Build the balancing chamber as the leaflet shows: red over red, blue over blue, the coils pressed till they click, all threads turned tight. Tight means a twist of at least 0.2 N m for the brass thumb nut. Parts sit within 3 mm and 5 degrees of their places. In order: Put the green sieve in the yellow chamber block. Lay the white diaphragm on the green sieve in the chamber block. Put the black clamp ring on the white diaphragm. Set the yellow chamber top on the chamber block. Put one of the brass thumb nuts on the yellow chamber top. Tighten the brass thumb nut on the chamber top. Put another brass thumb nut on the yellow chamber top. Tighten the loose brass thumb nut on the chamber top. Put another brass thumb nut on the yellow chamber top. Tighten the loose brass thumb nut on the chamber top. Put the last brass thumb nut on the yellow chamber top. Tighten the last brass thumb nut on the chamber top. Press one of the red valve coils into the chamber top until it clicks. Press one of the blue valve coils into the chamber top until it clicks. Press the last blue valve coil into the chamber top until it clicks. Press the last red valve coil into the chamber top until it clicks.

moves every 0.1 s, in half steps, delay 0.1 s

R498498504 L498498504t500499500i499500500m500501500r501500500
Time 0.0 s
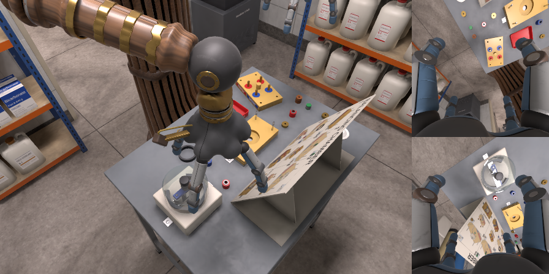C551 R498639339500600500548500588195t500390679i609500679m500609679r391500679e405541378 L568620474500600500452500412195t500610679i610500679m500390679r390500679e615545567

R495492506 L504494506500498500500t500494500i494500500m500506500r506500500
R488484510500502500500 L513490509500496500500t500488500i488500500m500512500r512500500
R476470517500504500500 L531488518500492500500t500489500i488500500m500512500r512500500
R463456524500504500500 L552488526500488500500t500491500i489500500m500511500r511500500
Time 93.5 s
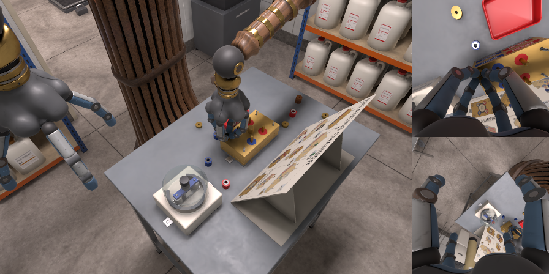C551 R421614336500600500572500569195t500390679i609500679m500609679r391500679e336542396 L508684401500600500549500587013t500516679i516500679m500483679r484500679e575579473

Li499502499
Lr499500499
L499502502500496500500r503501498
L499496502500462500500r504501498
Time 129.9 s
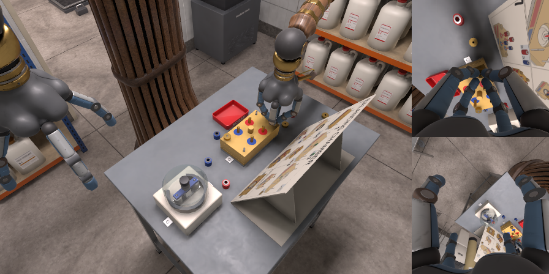C551 R421614336500600500572500569195t500390679i609500679m500609679r391500679e335542397 L549681415500600500591500459014t500517679i516500679m500483679r484500679e597583503

L499498504500408500500
L499500504501410498500
L499506502501408498500
L499512502500408500500
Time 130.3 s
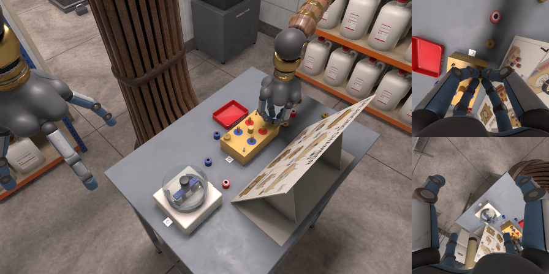C551 R421614336500600500572500569195t500390679i609500679m500609679r391500679e335542397 L549682415500600500593500537014t500517679i516500679m500483679r484500679e597585504

L499510502500438500500
L499504504500476500500
hold
hold
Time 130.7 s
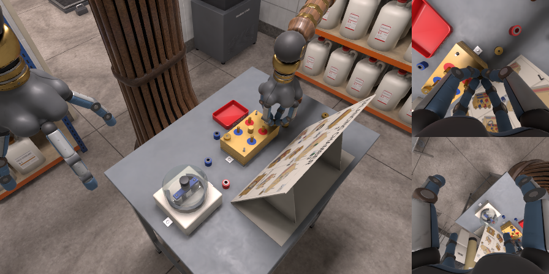C551 R421614336500600500572500569195t500390679i609500679m500609679r391500679e335542397 L549683415500600501572499569014t500517679i516501679m500483679r484500679e597588504

L499506502500542500500m500501500
L499510504500582500500
L501510504500594500500i500499500
L501510504500594500500m501500500r499499501
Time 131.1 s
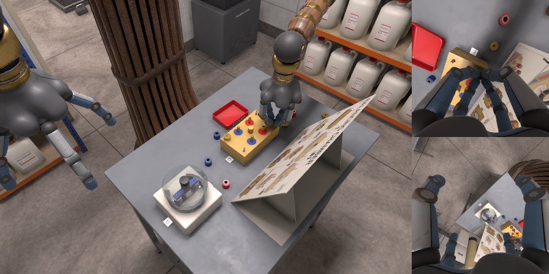C551 R420614336500600500572500569195t500390679i609500679m500609679r391500679e335542397 L549683415500600500593500536013t500517679i516500679m499484679r484501679e597587503

L501510504500594500500
L501510504500596500500t500499500r499498501
L501510504500596500500
L501510504500594500500
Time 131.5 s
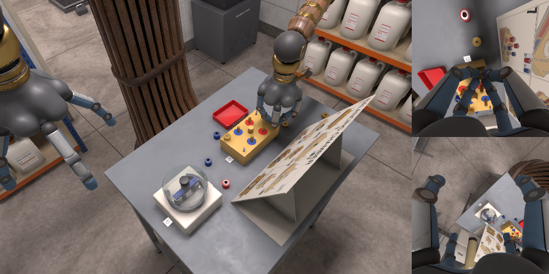C551 R420614336500600500572500569195t500390679i609500679m500609679r391500679e336542396 L549683415500600500594500466013t500516679i516500679m500484679r484501678e597583503

L499510504500594500500m501500500
L499510504500596500500
L501510504500596500500r498498501
L501510504500594500500
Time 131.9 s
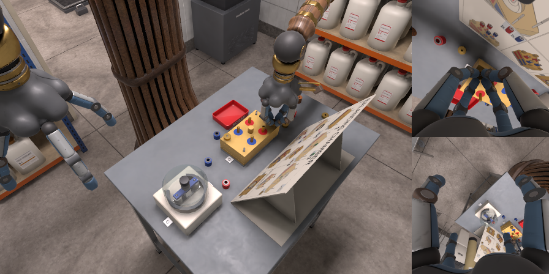C551 R421614336500600500572500569195t500390679i609500679m500609679r391500679e336542396 L549683415500600500549500413013t500516679i516500679m500483679r484500678e597581502

L501510504500594500500m502501499
L501510504500594500500
L501510504500594500500e497504495
L501510504500596500500t500501500e497506495
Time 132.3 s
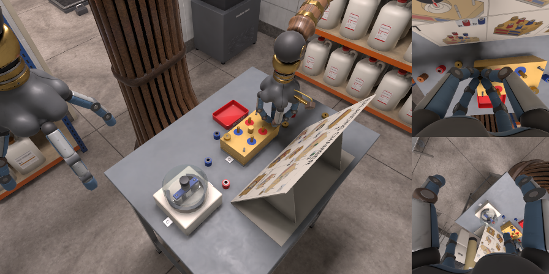C551 R420614336500600500572500569195t500390679i609500679m500609679r391500679e336542396 L549683415500600500480500402013t500516679i516500679m500483679r484500678e597578501

L501510504500596500500i500500501m502502500
L501510504500594500500r498498502
L501510504500594500500
L499510504500596500500
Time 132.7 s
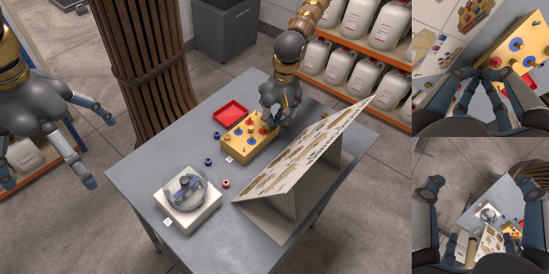C551 R420614336500600500572500569195t500390679i609500679m500609679r391500679e336542397 L549683415500600500421500439013t500517679i516500679m500483679r484500679e596577501

L499512504500596500500
L501512504500594500500
L501512504500594500500
L501512504502596501500
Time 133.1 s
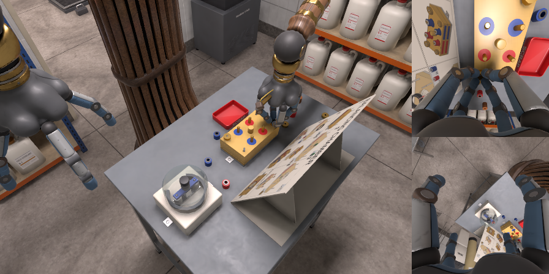C551 R420614336500600500572500569195t500390679i609500679m500609679r391500679e336542397 L549683415500600500400500506013t500517679i516500679m500484679r484500679e596576501

L499512504502596501500
L499512504500594500500i501499500
L501512504500594500500r497499501
L501512504500594500500
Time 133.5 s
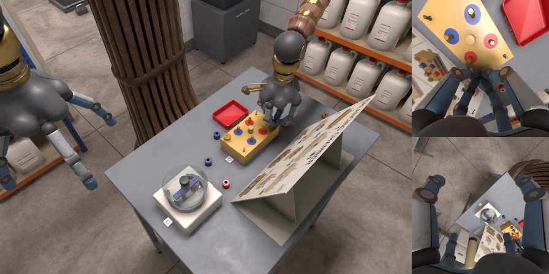C551 R421614336500600500572500569195t500390679i609500679m500609679r391500679e336542396 L549683415500600500429500570013t500517679i516500679m500484679r484500679e596574500

L499510504500594500500
L499510504502596501500t500499500r497498502
L501506504502596501500i501499501
L501504504500594500500
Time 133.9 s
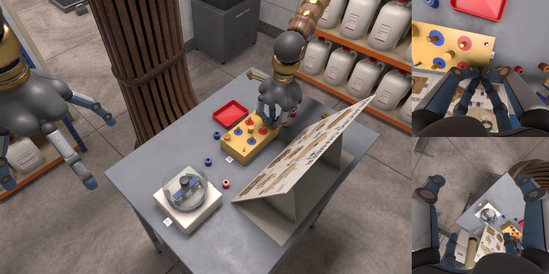C551 R421614336500600500572500569195t500390679i609500679m500609679r391500679e336542397 L549683415500600500492500600013t500517679i516500678m500484679r484500679e596573499

L499502504500572500500
L499502504500536500500
hold
hold
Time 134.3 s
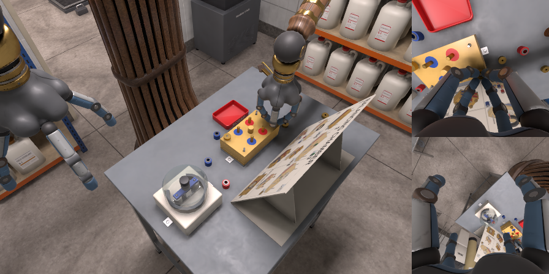C551 R421614336500600500572500569195t500390679i609500679m500609679r391500679e336542397 L549683415500600500533500594013t500516679i516500679m500484679r482499680e595572499

L499496504500462500500r500499500
L499490504500422500500r501500500
L501488502500410500500m500500499r501501499
L501492502499408502500i499500500m499499500r502502499
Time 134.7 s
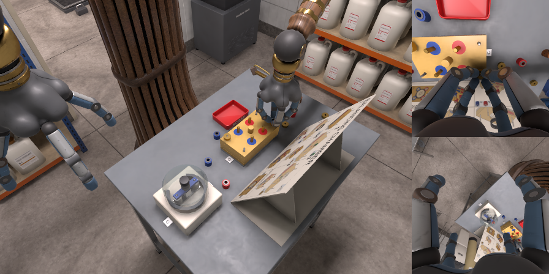C551 R421614336500600500572500569195t500390679i609500679m500609679r391500679e335542397 L549682415500600500496500600012t500516679i517500679m502485679r482498680e596572499

L499498504499408502500e503514503
L499500504500408500500m499499501
L501498502500408500500
L499500502500408500500
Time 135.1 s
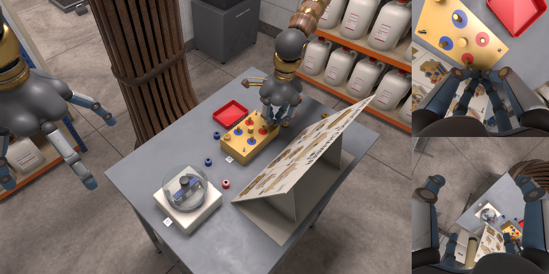C551 R421614336500600500572500569195t500390679i609500679m500609679r391500679e335541397 L549682415500600500431500573013t500516679i516500679m501484679r484500679e596573500

L499498504500408500500
L499498504500408500500
L499498502498408499500
L499500502498408499500
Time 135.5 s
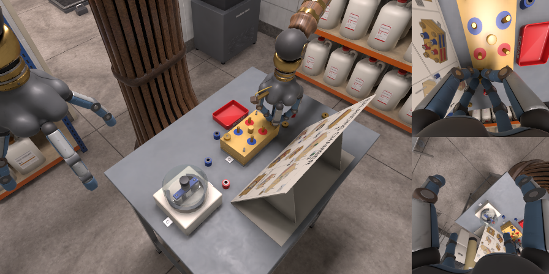C551 R421614336500600500572500569195t500390679i609500679m500609679r391500679e335541397 L549682415500600501402499518013t500516679i516500679m500483679r484500679e596574500

L499498504500408500500
L499498504500408500500
L499498502500408500500
L499500502500408500500
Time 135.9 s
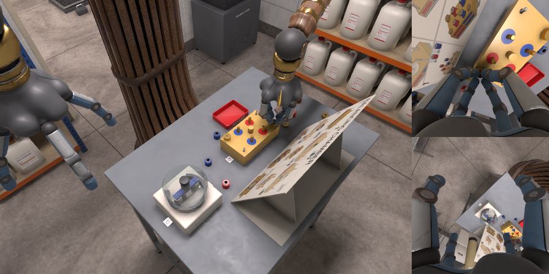C551 R421614336500600500572500569195t500390679i609500679m500609679r391500679e335541397 L549682415500600500419500442013t500516679i516500679m500483679r484500679e596574501

L501500504500408500500
L501498504500408500500
L499498504500408500500
L499498502500408500500
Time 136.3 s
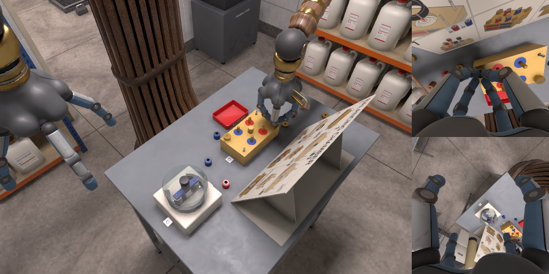C551 R421614336500600500572500569195t500390679i609500679m500609679r391500679e335541397 L549682415500600500477500403013t500516679i516500679m500483679r484500679e597575501

L499498502500408500500
L499500504501408498500
L499500504501408498500
L499498502500408500500
